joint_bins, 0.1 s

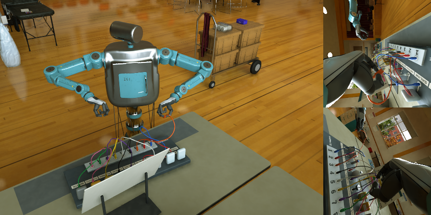R joints 59 76 -68 130 46 -25 8, 469 -215 291, 56 10 -83, 45 80 40, 6, tips 18 32 106, 18 62 108, 6 44 74. L joints 58 70 -77 126 37 -15 -18, 461 166 242, 74 -14 -66, -2 97 -23, 1, tips 17 -34 107, 18 -56 108, 7 -45 62. Torso joints 388. Base. Camera 1916 -101 1244, -84 14 -53, 17 99 0

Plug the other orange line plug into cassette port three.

127 136 129 126 137 131 133 15 128 128 128 128 128 128 128 128 128 112 128 135 122 107 131 127 0 128 128 128 128 128 128 128 128 128 128 128 128 128
